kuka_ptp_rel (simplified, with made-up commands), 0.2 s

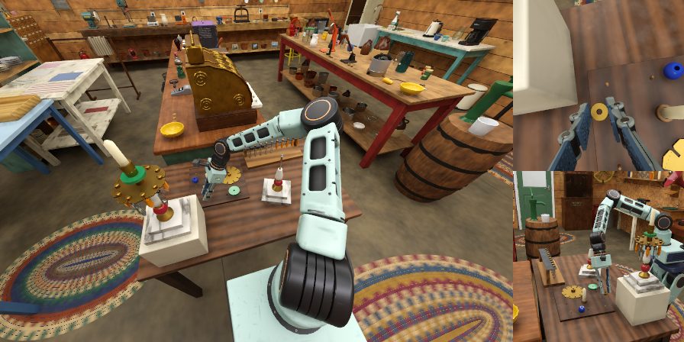R joints 32 68 62 103 -48 39 -51, 502 220 861, -4 45 -89, 100 9 1, 27. Torso joints 388. Base. Camera -4 114 1524, 65 -18 -74, -27 -96 0

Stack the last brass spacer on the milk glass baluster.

PTP_REL {A1 5.89, A2 -5.22, A3 2.29, A4 4.70, A5 2.72, A6 -0.56, A7 2.78}
GRIP(18.1)
